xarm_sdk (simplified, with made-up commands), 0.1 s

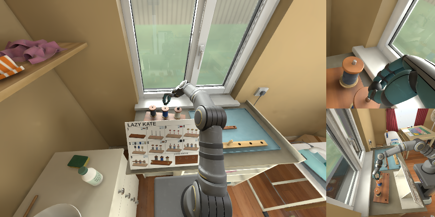R 629 98 185, -16 30 -94, 89 46 0, 13, tips 13 27 104, 18 53 105, 4 51 105. Base. Camera 22 154 717, 72 -5 -69, -6 -100 0
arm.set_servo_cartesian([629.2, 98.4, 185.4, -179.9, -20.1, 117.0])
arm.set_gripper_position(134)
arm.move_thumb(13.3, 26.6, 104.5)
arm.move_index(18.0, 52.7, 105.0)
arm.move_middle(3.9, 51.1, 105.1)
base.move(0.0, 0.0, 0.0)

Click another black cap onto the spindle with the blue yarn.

arm.set_servo_cartesian([629.4, 98.2, 182.9, -179.9, -19.2, 117.1])
arm.set_gripper_position(0)
arm.move_thumb(14.9, 42.6, 99.5)
arm.move_index(17.6, 44.4, 102.1)
arm.move_middle(4.2, 42.7, 101.2)
base.move(0.0, 0.1, 0.0)
